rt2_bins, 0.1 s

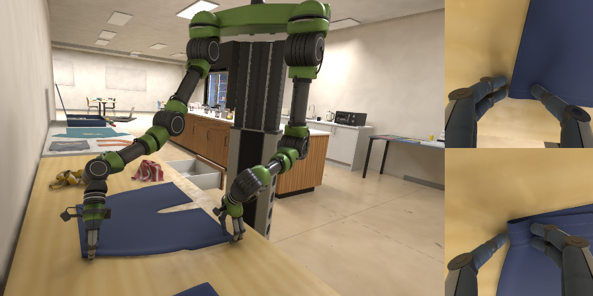R 655 -227 819, 7 -4 -100, -59 -81 -1, 35, tips 0 -27 146, 12 26 146, -12 26 146. L 342 95 818, 0 0 -100, -45 -89 0, 36, tips 0 27 145, 12 -26 146, -12 -26 146. Base. Camera 1082 403 1309, -88 -43 -21, -45 89 7

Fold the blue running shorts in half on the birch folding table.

0 128 128 127 128 128 128 181 128 128 128 128 129 129 128 129 129 128 128 127 128 128 128 181 128 128 128 128 128 128 128 128 128 128 128 128
